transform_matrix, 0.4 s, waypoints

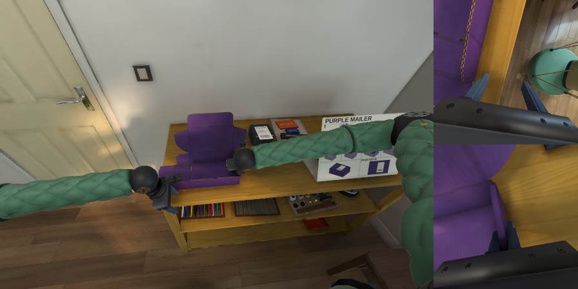R 654 -169 825, 52 -1 -85, -3 -100 0, 9. L 504 121 823, 10 -31 -95, -100 -2 -10, 70. Camera 144 -9 1462, 73 -9 -68, -12 -99 0
right matrix: 0.851 -0.025 0.525 0.654 -0.024 -1.000 -0.009 -0.169 0.525 -0.004 -0.851 0.825; gripper: 0.009
left matrix: -0.007 -0.995 0.099 0.504 -0.952 -0.023 -0.305 0.121 0.306 -0.097 -0.947 0.823; gripper: 0.070

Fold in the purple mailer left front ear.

right matrix: 0.840 -0.022 0.542 0.654 -0.020 -1.000 -0.010 -0.170 0.542 -0.003 -0.840 0.821; gripper: 0.007
left matrix: -0.030 -0.995 0.099 0.551 -0.951 -0.002 -0.310 0.121 0.308 -0.103 -0.946 0.824
